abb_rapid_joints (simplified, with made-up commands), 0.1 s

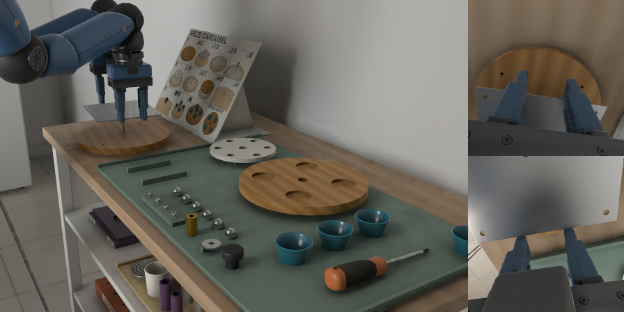R joints -44 21 83 0 -104 -53, 427 114 91, -1 -2 -100, 99 12 -1, 44. L joints 14 -2 113 -1 -111 -98, 404 300 92, 0 1 -100, 99 12 0, 44. Torso joints 818. Base. Camera 235 -1126 429, 32 88 -34, 94 -34 0
T_ROB_R: MoveAbsJ [-43.8,20.9,82.5,-0.5,-104.4,-52.9], v10, fine, tool0;
T_ROB_R: g_MoveTo 43.6;
T_ROB_L: MoveAbsJ [14.2,-2.1,112.8,-0.6,-110.6,-97.7], v10, fine, tool0;
T_ROB_L: g_MoveTo 43.6;
Set_torso [817.9];
Set_base [0.0,0.0,0.0];

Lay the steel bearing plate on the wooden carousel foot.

T_ROB_R: MoveAbsJ [-44.2,21.0,82.0,1.4,-101.8,-52.3], v100, fine, tool0;
T_ROB_R: g_MoveTo 43.5;
T_ROB_L: MoveAbsJ [14.2,-2.4,111.5,1.8,-109.4,-96.6], v100, fine, tool0;
T_ROB_L: g_MoveTo 43.9;
Set_base [0.0,-0.1,0.0];
